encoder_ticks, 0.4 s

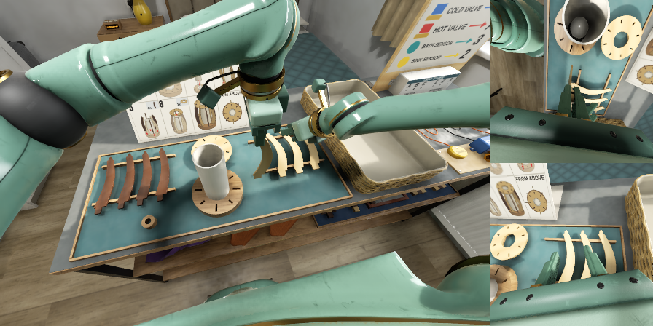R joints 104 64 -114 127 52 -60 87, 521 -246 129, 66 15 -74, 26 -97 3, 46. L joints 98 -5 -77 87 130 -124 -140, 416 -108 231, 3 -5 -100, 100 -8 3, 5. Torso joints 278. Base. Camera 160 -18 523, 56 -13 -82, -23 -97 0
3227,2779,747,3498,2637,1362,3033,46,3166,1990,1173,3039,3522,632,458,5,278,0,0,2048

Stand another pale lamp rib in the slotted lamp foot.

3275,2557,717,3211,3209,1224,2915,46,3159,2062,1159,3134,3567,604,428,0,279,0,0,2048
